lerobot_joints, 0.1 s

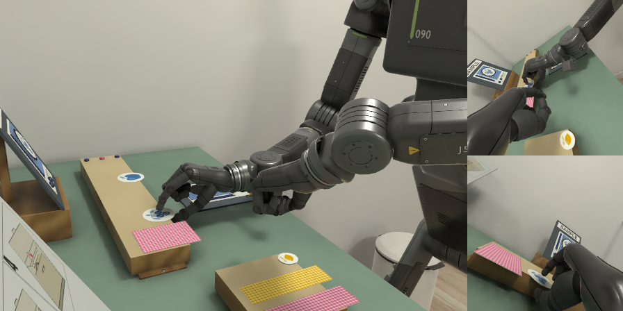R joints 10 12 -30 81 102 31 -80, 566 -148 40, 75 -1 -66, 65 -10 75, 12, tips 15 27 125, 15 66 126, 7 44 74, -10 40 66, -22 39 60. L joints 63 40 -84 91 94 -40 -37, 462 68 90, 3 -12 -99, -25 96 -12, 0, tips 33 -78 95, 29 -110 121, 5 -41 64, -10 -38 59, -22 -38 55. Torso joints 397. Base. Camera 810 545 402, -46 -83 -32, -88 47 4
{"right_j1.pos": 9.6, "right_j2.pos": 12.3, "right_j3.pos": -30.3, "right_j4.pos": 81.0, "right_j5.pos": 102.5, "right_j6.pos": 30.8, "right_j7.pos": -80.0, "right_grip.pos": 13, "right_thumb_x.pos": 14.7, "right_thumb_y.pos": 27.5, "right_thumb_z.pos": 124.6, "right_index_x.pos": 15.3, "right_index_y.pos": 66.4, "right_index_z.pos": 125.6, "right_middle_x.pos": 6.6, "right_middle_y.pos": 43.6, "right_middle_z.pos": 74.3, "right_ring_x.pos": -9.8, "right_ring_y.pos": 40.3, "right_ring_z.pos": 65.8, "right_little_x.pos": -21.6, "right_little_y.pos": 39.1, "right_little_z.pos": 59.7, "left_j1.pos": 62.9, "left_j2.pos": 39.6, "left_j3.pos": -84.4, "left_j4.pos": 90.7, "left_j5.pos": 94.1, "left_j6.pos": -39.6, "left_j7.pos": -36.9, "left_grip.pos": 0, "left_thumb_x.pos": 33.0, "left_thumb_y.pos": -78.5, "left_thumb_z.pos": 94.8, "left_index_x.pos": 28.8, "left_index_y.pos": -109.6, "left_index_z.pos": 121.4, "left_middle_x.pos": 5.4, "left_middle_y.pos": -40.6, "left_middle_z.pos": 64.2, "left_ring_x.pos": -9.9, "left_ring_y.pos": -37.7, "left_ring_z.pos": 58.7, "left_little_x.pos": -21.7, "left_little_y.pos": -37.6, "left_little_z.pos": 54.7, "t1.pos": 396.9, "forward.pos": 0.0, "left.pos": 0.0, "turn_left.pos": 0.0}

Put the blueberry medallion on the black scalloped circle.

{"right_j1.pos": 9.6, "right_j2.pos": 12.3, "right_j3.pos": -30.2, "right_j4.pos": 80.9, "right_j5.pos": 102.5, "right_j6.pos": 30.8, "right_j7.pos": -79.9, "right_grip.pos": 11, "right_thumb_x.pos": 14.8, "right_thumb_y.pos": 30.4, "right_thumb_z.pos": 124.7, "right_index_x.pos": 15.2, "right_index_y.pos": 63.5, "right_index_z.pos": 125.6, "right_middle_x.pos": 6.5, "right_middle_y.pos": 43.5, "right_middle_z.pos": 74.0, "right_ring_x.pos": -9.9, "right_ring_y.pos": 39.7, "right_ring_z.pos": 65.0, "right_little_x.pos": -21.0, "right_little_y.pos": 39.2, "right_little_z.pos": 59.0, "left_j1.pos": 62.8, "left_j2.pos": 39.6, "left_j3.pos": -84.4, "left_j4.pos": 90.6, "left_j5.pos": 94.2, "left_j6.pos": -39.6, "left_j7.pos": -37.0, "left_grip.pos": 0, "left_thumb_x.pos": 33.0, "left_thumb_y.pos": -78.4, "left_thumb_z.pos": 94.8, "left_index_x.pos": 29.0, "left_index_y.pos": -109.9, "left_index_z.pos": 120.8, "left_middle_x.pos": 5.4, "left_middle_y.pos": -40.6, "left_middle_z.pos": 64.1, "left_ring_x.pos": -9.9, "left_ring_y.pos": -37.7, "left_ring_z.pos": 58.6, "left_little_x.pos": -21.5, "left_little_y.pos": -37.7, "left_little_z.pos": 54.6, "t1.pos": 396.9, "forward.pos": 0.0, "left.pos": -0.1, "turn_left.pos": 0.0}
